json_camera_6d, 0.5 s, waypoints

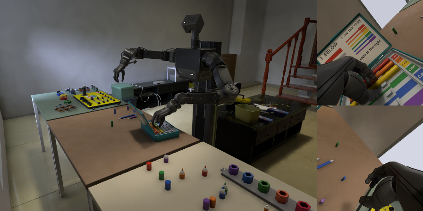R -275 -178 1508, 0 95 31, -69 23 -69, 26, tips 13 20 105, 20 59 106, 5 58 105, -8 34 55, -18 33 50. L -10 112 1184, -25 94 22, 89 13 45, 19, tips 12 -23 104, 20 -54 105, 5 -54 105, -9 -34 52, -19 -33 47. Base. Camera 517, 0 -95 -31
{"right": {"position": [-0.275, -0.178, 1.508], "rotation": [0.723, 0.214, -0.657, -0.691, 0.227, -0.687], "gripper": 0.026, "thumb": [0.013, 0.020, 0.105], "index": [0.020, 0.059, 0.106], "middle": [0.005, 0.058, 0.105], "ring": [-0.008, 0.034, 0.055], "little": [-0.018, 0.033, 0.050]}, "left": {"position": [-0.010, 0.112, 1.184], "rotation": [-0.392, -0.305, 0.868, 0.886, 0.130, 0.446], "gripper": 0.019, "thumb": [0.012, -0.023, 0.104], "index": [0.020, -0.054, 0.105], "middle": [0.005, -0.054, 0.105], "ring": [-0.009, -0.034, 0.052], "little": [-0.019, -0.033, 0.047]}, "base": [0.000, 0.000, 0.000]}

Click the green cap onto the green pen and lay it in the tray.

{"right": {"position": [-0.275, -0.178, 1.508], "rotation": [0.723, 0.214, -0.657, -0.691, 0.227, -0.686], "gripper": 0.026, "thumb": [0.013, 0.020, 0.105], "index": [0.020, 0.059, 0.105], "middle": [0.005, 0.059, 0.105], "ring": [-0.008, 0.034, 0.055], "little": [-0.018, 0.033, 0.050]}, "left": {"position": [-0.005, 0.064, 1.187], "rotation": [-0.409, -0.297, 0.863, 0.886, 0.095, 0.453], "gripper": 0.019, "thumb": [0.012, -0.024, 0.104], "index": [0.020, -0.055, 0.105], "middle": [0.005, -0.055, 0.106], "ring": [-0.009, -0.034, 0.054], "little": [-0.018, -0.032, 0.050]}, "base": [0.000, 0.000, 0.000]}
